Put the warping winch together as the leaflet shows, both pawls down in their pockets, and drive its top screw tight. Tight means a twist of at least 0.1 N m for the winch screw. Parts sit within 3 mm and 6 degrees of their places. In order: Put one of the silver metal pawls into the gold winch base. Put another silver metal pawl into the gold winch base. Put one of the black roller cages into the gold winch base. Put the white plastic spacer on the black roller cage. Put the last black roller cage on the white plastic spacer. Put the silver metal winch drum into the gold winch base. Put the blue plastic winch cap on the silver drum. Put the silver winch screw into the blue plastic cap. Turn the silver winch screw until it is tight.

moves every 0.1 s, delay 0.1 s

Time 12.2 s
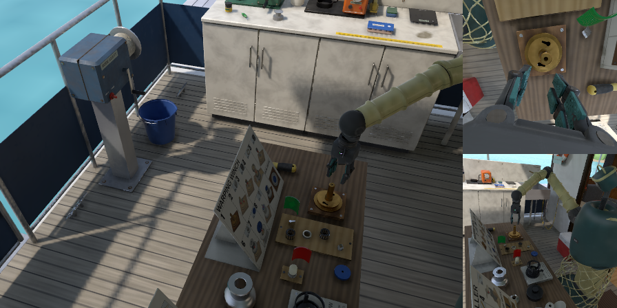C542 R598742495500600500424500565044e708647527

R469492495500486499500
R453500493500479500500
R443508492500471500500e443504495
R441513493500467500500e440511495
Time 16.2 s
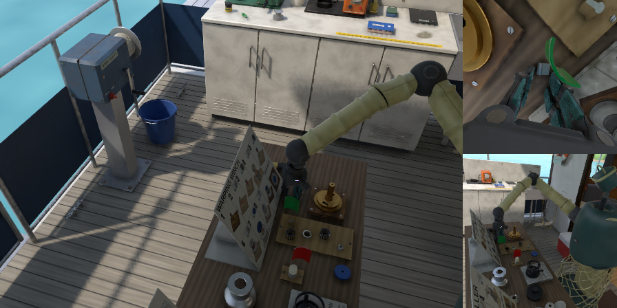C542 R557773491501600500401501484030e660662523

R500504499
hold
R500500500
hold
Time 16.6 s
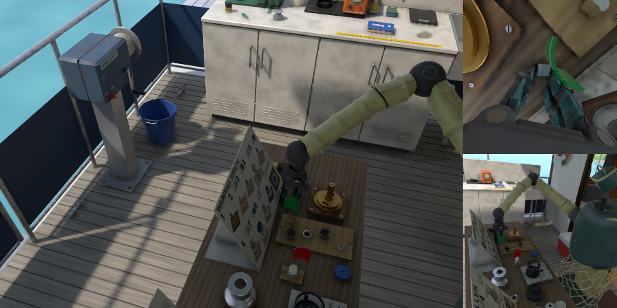C542 R557774491500600500401500484030e659662523

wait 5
R500499500500500500490
R500499500500500500490
R500499499500500501470
R500500499
hold
hold
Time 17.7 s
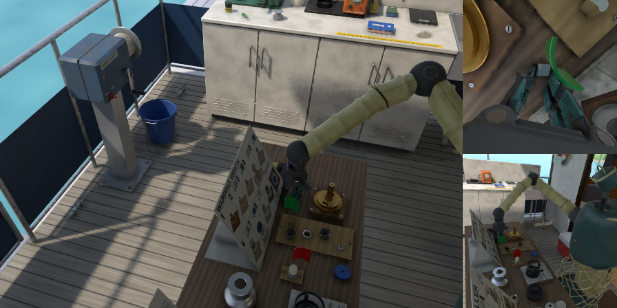C542 R557774491499600500401500484021e660662523

hold
hold
hold
hold
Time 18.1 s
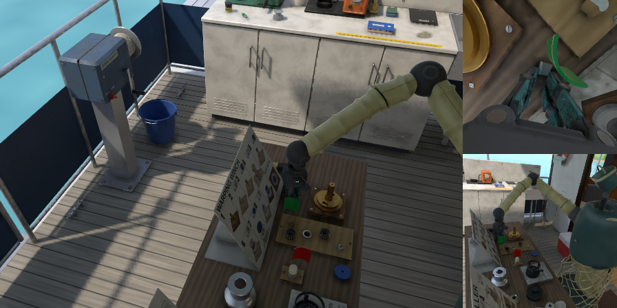C542 R557774491500600500401500484021e660662523

R503492505
R508484512500502500500
R518477519501509500500
R528474525503518499500
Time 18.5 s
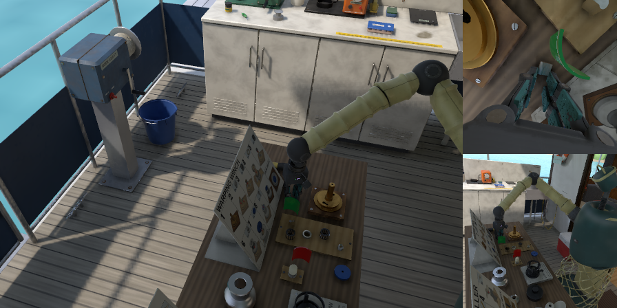C542 R558770493499600500401499485021e663661524

R539472530504526499500e544483505
R545471531505532498500e547482504
R544476525508536497500e535478496
R538482517510537495500
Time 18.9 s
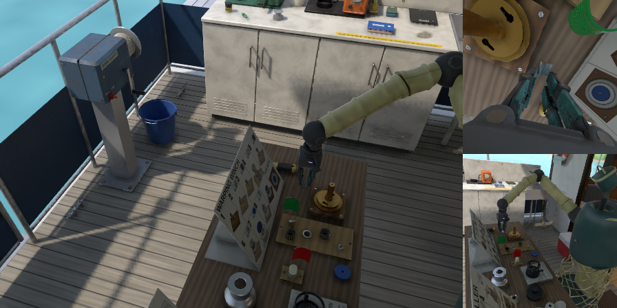C542 R576757507501600506404499527021e685651526

R532488508511539492500
R528490503510542490500e488469475
R525491500509543488500e480474475
R522493499507543487500e476480477
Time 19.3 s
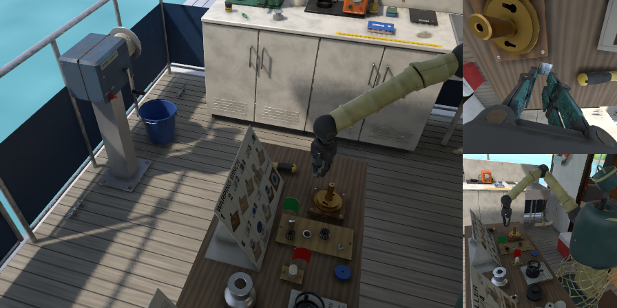C542 R588753511515598515430500571021e685642519

R518494498506543486500e474486480
R515493498504543486500e475492485
R512494498501543486500e479497491
R511495499499543486500e484503496
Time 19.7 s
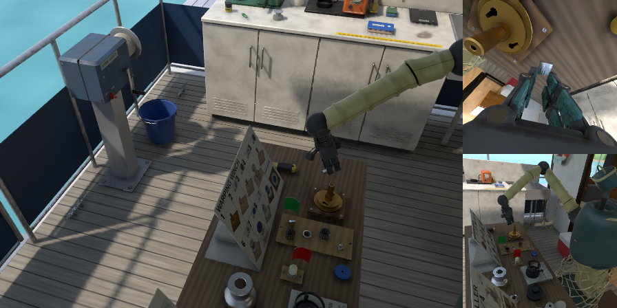C542 R597749510543590503494500600021e675635510

R510495501497543486500e490508502
R508494502495543486500e498510508
R508495504492543488500
R508496506490543489500
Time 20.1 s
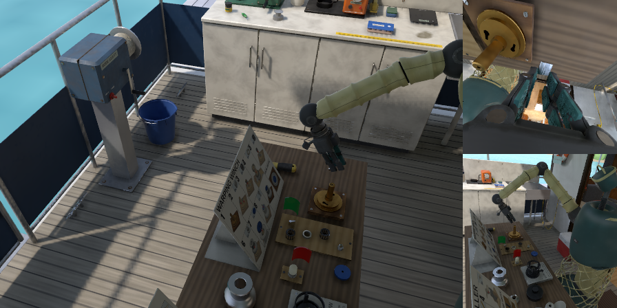C542 R600747511551581472547500588021e673637512

R509496508489543491500
R510497509488543493500e539515523
R513499511487543495500e551517525
R517502514486541496500e560518523
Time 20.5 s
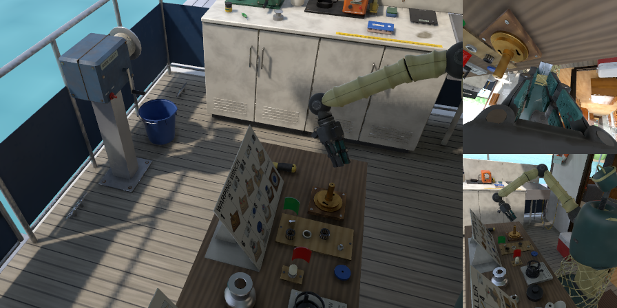C542 R605746514526566430594501535021e689644522

R521510516484538498500
R524517516482534501500
R524524515479529504500
R520528512477525506500e543539519
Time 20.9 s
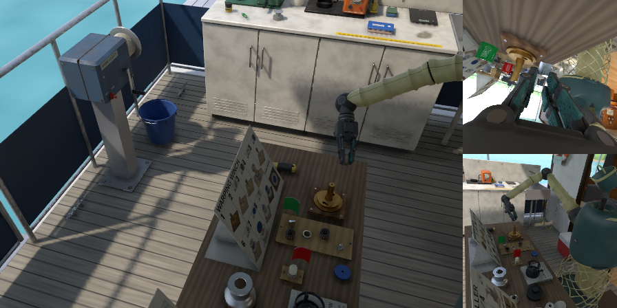C542 R612749521488549414599500487021e710653530

R515528508480520506500e517525511
R511525504486515505500e500512506
R506520499493508503500e490505503
R501514496e489505503
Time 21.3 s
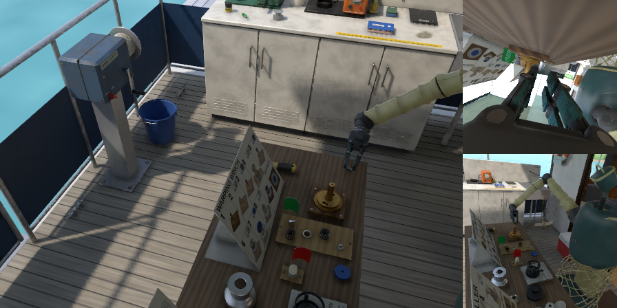C542 R620763527456519412590499455021e719665536

R498508495e494507504
R498503495e499508504
hold
hold
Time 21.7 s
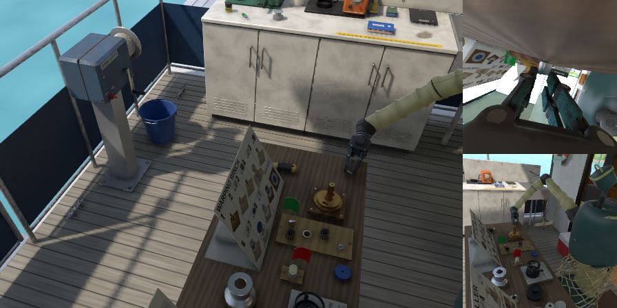C542 R620766526456519412589500455021e717664536

hold
hold
hold
hold
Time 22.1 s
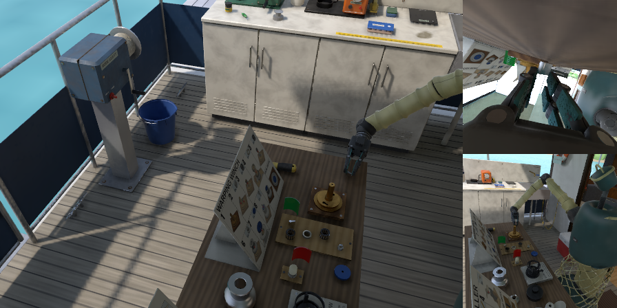C542 R620765525456519412589500455021e717665536

R502503503
R502504504
hold
hold
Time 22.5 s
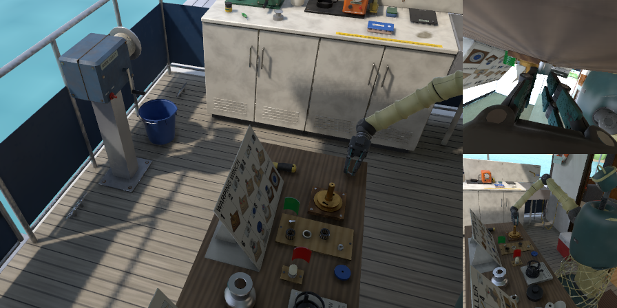C542 R620766525456519412589500455021e717667537

hold
hold
R499499497
R499501497
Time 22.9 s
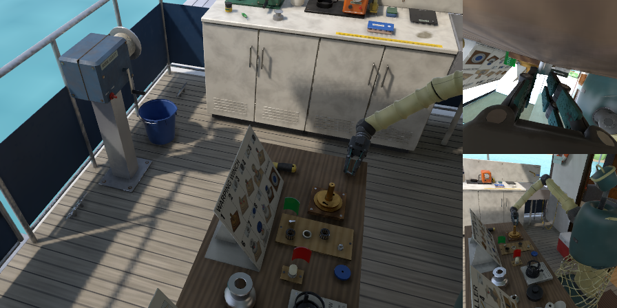C542 R620767527456519412589500455021e717667537

R499503497
R500504498
R500504499
R500500499
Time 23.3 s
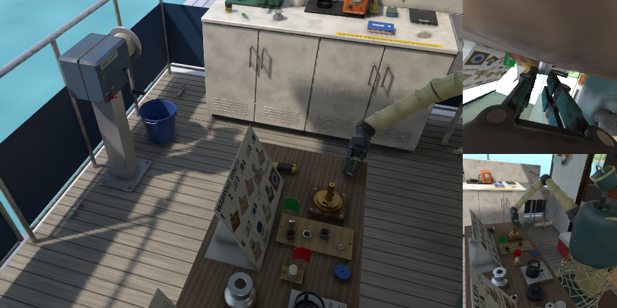C542 R620768526456519412589500455021e717667537

hold
hold
hold
hold
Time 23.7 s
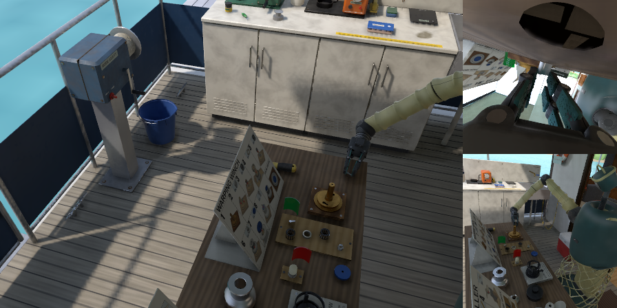C542 R620767525456519412589500455021e717668537

hold
hold
R500501499501500500515
R500501499501500500512
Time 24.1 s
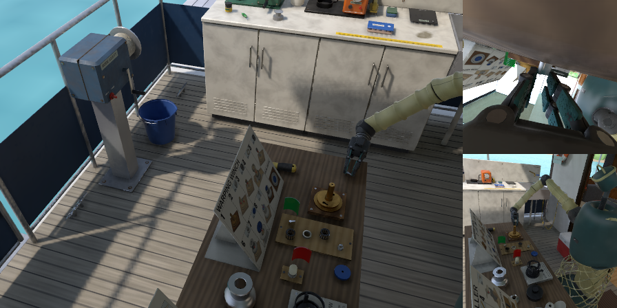C542 R620768526456519412589500455021e717668538

hold
hold
R500497499
R500489500502500499500
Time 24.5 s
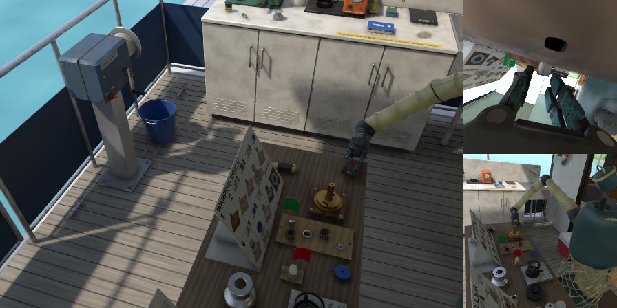C542 R620768526456519412589500455033e717668538

R500481500505499498500e485468486
R498479496509491496500e465458480
R496482491512483495500e456464480
R494485487514477495500e455471481
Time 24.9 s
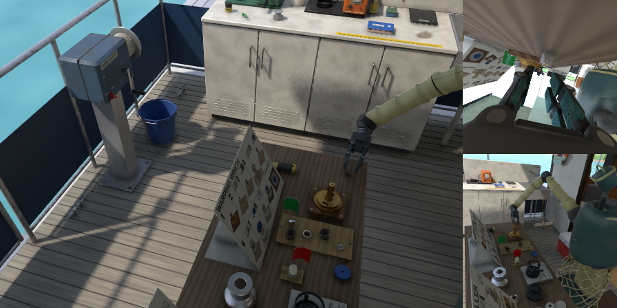C542 R620761526464529411593501463033e706653530

R495487485518471496500
R497489485521466497500
R498492486522465499500
R501494488521465502500
